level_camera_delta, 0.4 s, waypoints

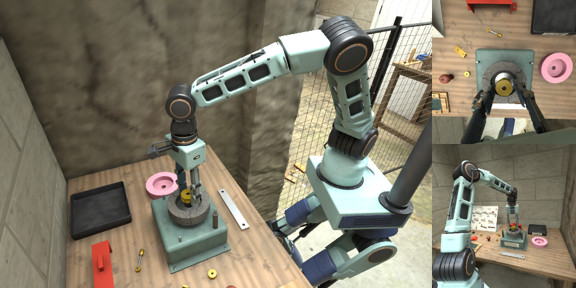R -76 540 530, 0 100 -1, -65 1 76, 50. Base. Camera 1527, 0 58 82, 100 0 0

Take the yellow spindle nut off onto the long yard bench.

R499500500500563500500 B500500500
